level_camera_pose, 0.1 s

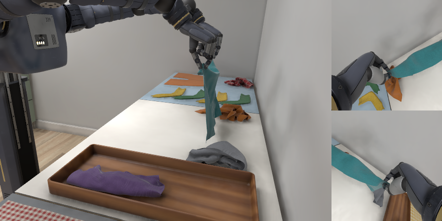R 120 123 761, 10 99 7, 98 -8 -19, 0, tips 15 40 123, 17 55 124, 7 45 63, -10 43 56, -22 42 51. L 191 122 1004, 6 99 -11, -96 9 28, 0, tips 16 -40 123, 17 -55 124, 7 -45 63, -10 -43 56, -22 -42 51. Base. Camera 401, 1 34 94, 100 -4 0
R530531440510599507598492481000t500500500i500500500m500500500r500500500l500500500 L548530501506599489404509528000t500500500i500500500m500500500r500500500l500500500 B500500500

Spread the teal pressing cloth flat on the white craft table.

R528535441510599507598491481000t503514495i502488496l501499501 L546535502507599489404509528000t501488496i502513495
